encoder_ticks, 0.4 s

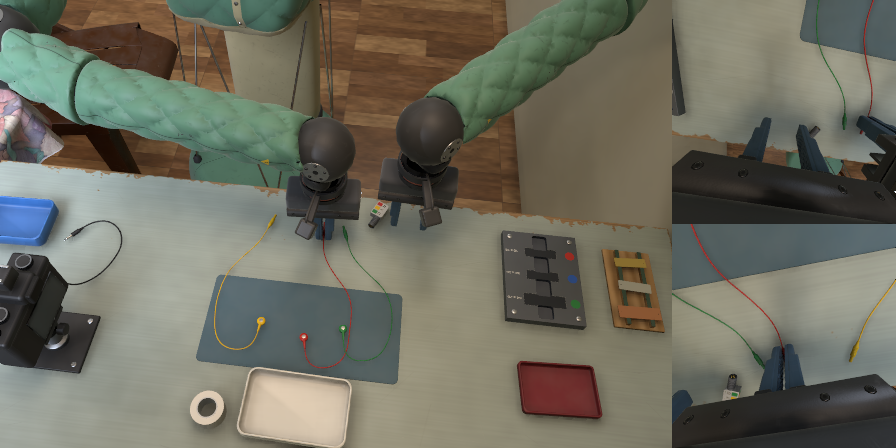R joints 90 -8 -94 82 90 -86 79, 645 373 12, 0 0 -100, 20 -98 0, 5. L joints -49 101 45 119 94 -83 42, 610 508 52, 0 0 -100, 9 -100 0, 36. Torso joints 512. Camera 1127 509 807, -53 -13 -84, -25 97 1
3073,1958,982,2986,3071,1069,2944,5,1495,3193,2563,3405,3115,1106,2526,36,512

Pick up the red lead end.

3086,1998,1003,3038,3063,1105,3035,0,1493,3193,2561,3406,3112,1109,2527,36,515
